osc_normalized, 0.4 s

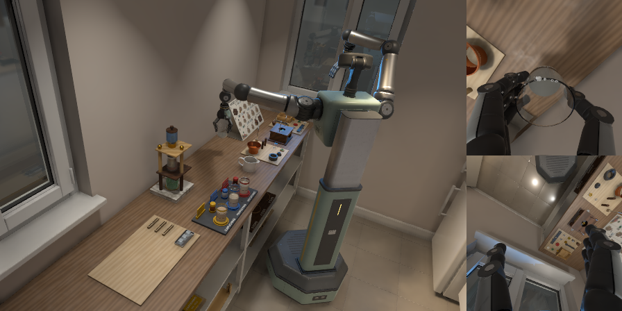R 525 -193 562, 0 0 -100, 0 100 0, 126, tips 0 -75 145, 23 74 147, 0 74 147, -23 74 147. L 474 603 177, -7 1 -100, 0 100 1, 65, tips 0 43 145, 23 -32 146, 0 -40 147, -23 -32 146. Base. Camera -1512 969 1198, 83 -19 -52, -17 -98 9

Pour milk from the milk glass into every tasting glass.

[0.000, 0.000, 0.000, 0.000, 0.000, 0.000, -1.00, 0.000, 0.000, 0.000, 0.000, 0.000, 0.000, 0.000, 0.000, 0.000, 0.000, 0.000, 0.000, 0.049, 0.315, -0.365, -0.013, -0.006, -0.013, 0.20, 0.000, 0.000, 0.000, 0.000, 0.000, 0.000, 0.000, 0.000, 0.000, 0.000, 0.000, 0.000, 0.000, 0.000, 0.000]
